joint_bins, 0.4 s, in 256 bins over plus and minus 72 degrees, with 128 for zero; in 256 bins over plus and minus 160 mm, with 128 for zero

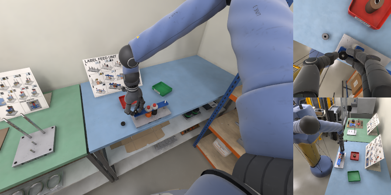R joints 118 28 -126 126 -58 8 -119, 598 -109 105, 0 0 -100, 52 -85 0, 20, tips 0 -21 176, 15 21 178, -15 22 178. Torso joints 704. Base. Camera 134 -31 673, 68 -23 -70, -32 -95 0

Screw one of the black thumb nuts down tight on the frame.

125 130 132 127 125 127 199 7 128 129 128 128 126 128 128 126 128 128 128 128 128
